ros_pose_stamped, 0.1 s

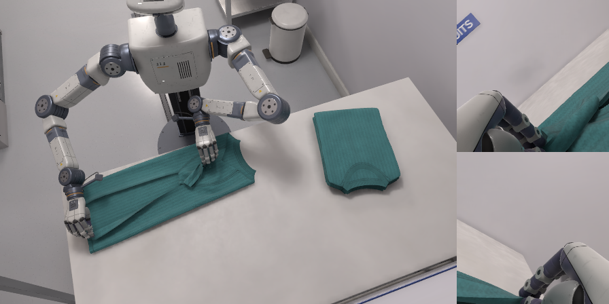R 642 -412 44, 68 14 -72, 73 -2 68, 0, tips 15 41 125, 23 52 126, 8 52 126, -13 47 122, -28 49 109. L 440 51 57, 58 2 -81, -81 4 -58, 0, tips 15 -38 125, 21 -52 126, 5 -50 127, -13 -47 122, -27 -49 110. Base. Camera 1083 70 1333, -46 5 -89, 19 98 -4
right_pose: {position: {x: 0.6416, y: -0.4124, z: 0.0443}, orientation: {x: 0.643, y: 0.669, z: 0.308, w: 0.210}}
right_gripper: {position: 0.0000}
right_thumb: {thumb_x: 0.0153, thumb_y: 0.0410, thumb_z: 0.1246}
right_index: {index_x: 0.0225, index_y: 0.0521, index_z: 0.1262}
right_middle: {middle_x: 0.0084, middle_y: 0.0520, middle_z: 0.1262}
right_ring: {ring_x: -0.0126, ring_y: 0.0469, ring_z: 0.1219}
right_little: {little_x: -0.0279, little_y: 0.0493, little_z: 0.1087}
left_pose: {position: {x: 0.4398, y: 0.0513, z: 0.0572}, orientation: {x: -0.663, y: 0.684, z: -0.204, w: 0.228}}
left_gripper: {position: 0.0000}
left_thumb: {thumb_x: 0.0147, thumb_y: -0.0382, thumb_z: 0.1253}
left_index: {index_x: 0.0208, index_y: -0.0519, index_z: 0.1261}
left_middle: {middle_x: 0.0048, middle_y: -0.0500, middle_z: 0.1271}
left_ring: {ring_x: -0.0125, ring_y: -0.0468, ring_z: 0.1215}
left_little: {little_x: -0.0272, little_y: -0.0492, little_z: 0.1095}
base: {forward: 0.0000, left: 0.0000, turn_left: 0.000}

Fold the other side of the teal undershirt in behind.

right_pose: {position: {x: 0.6431, y: -0.4116, z: 0.0458}, orientation: {x: 0.647, y: 0.677, z: 0.287, w: 0.202}}
right_thumb: {thumb_x: 0.0163, thumb_y: 0.0400, thumb_z: 0.1226}
right_index: {index_x: 0.0215, index_y: 0.0581, index_z: 0.1252}
right_middle: {middle_x: 0.0054, middle_y: 0.0610, middle_z: 0.1252}
right_ring: {ring_x: -0.0136, ring_y: 0.0629, ring_z: 0.1229}
right_little: {little_x: -0.0299, little_y: 0.0653, little_z: 0.1107}
left_pose: {position: {x: 0.4402, y: 0.0513, z: 0.0578}, orientation: {x: -0.667, y: 0.688, z: -0.190, w: 0.213}}
left_thumb: {thumb_x: 0.0157, thumb_y: -0.0342, thumb_z: 0.1233}
left_index: {index_x: 0.0208, index_y: -0.0639, index_z: 0.1271}
left_middle: {middle_x: 0.0038, middle_y: -0.0630, middle_z: 0.1261}
left_ring: {ring_x: -0.0135, ring_y: -0.0628, ring_z: 0.1225}
left_little: {little_x: -0.0302, little_y: -0.0672, little_z: 0.1105}
base: {forward: -0.0001, left: 0.0000, turn_left: 0.000}
